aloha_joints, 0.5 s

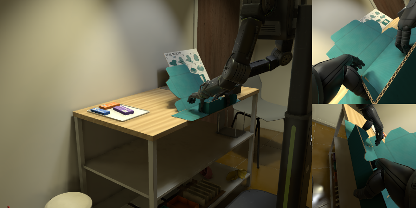R joints 7 26 -59 94 8 -45 21, 340 -30 816, -5 -5 -100, 75 66 -7, 59, tips 13 9 104, 17 82 104, 3 79 104, -10 71 102, -23 72 92. L joints -3 30 -41 90 -13 -15 46, 419 117 836, 27 -21 -94, -88 35 -33, 73, tips 12 4 104, 18 -81 105, 4 -82 105, -10 -82 102, -24 -83 89. Torso joints 917. Base. Camera -521 1587 1339, 62 -73 -27, -76 -64 -1
[-0.051, 0.527, -0.713, 1.569, -0.233, -0.262, 0.807, 0.91, 0.012, 0.004, 0.104, 0.018, -0.081, 0.105, 0.004, -0.082, 0.105, -0.010, -0.082, 0.102, -0.024, -0.083, 0.089, 0.128, 0.446, -1.038, 1.646, 0.136, -0.779, 0.365, 0.73, 0.013, 0.009, 0.104, 0.017, 0.082, 0.104, 0.003, 0.079, 0.104, -0.010, 0.071, 0.102, -0.023, 0.072, 0.092, 0.917, 0.000, 0.000, 0.000]

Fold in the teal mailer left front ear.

[-0.072, 0.471, -0.773, 1.618, -0.295, -0.364, 0.855, 0.88, 0.014, 0.001, 0.105, 0.018, -0.082, 0.105, 0.004, -0.082, 0.105, -0.010, -0.082, 0.102, -0.023, -0.083, 0.088, 0.138, 0.440, -1.049, 1.621, 0.159, -0.796, 0.353, 0.54, 0.013, 0.009, 0.104, 0.018, 0.075, 0.106, 0.004, 0.076, 0.105, -0.011, 0.071, 0.102, -0.023, 0.073, 0.092, 0.917, 0.000, 0.000, 0.000]
